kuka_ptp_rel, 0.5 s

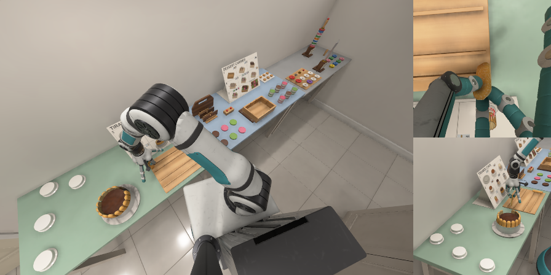R joints -48 41 102 0 36 -5, 420 396 105, 0 0 -100, 61 79 0, 9, tips 0 -13 146, 103 -33 138, 8 11 146, -6 9 147, -101 -33 139. Torso joints 756. Base. Camera 9 167 888, 51 -17 -84, -31 -95 0

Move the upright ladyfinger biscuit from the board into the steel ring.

PTP_REL {A1 -8.39, A2 -0.37, A3 -5.57, A4 -0.21, A5 6.00, A6 -27.70}
GRIP(0.0)
SET_index({index_x -1.0, index_y -0.5, index_z 0.7})
SET_ring({ring_x -0.9, ring_y -0.2, ring_z 0.9})
SET_little({little_x 0.8, little_y -0.7, little_z 0.8})
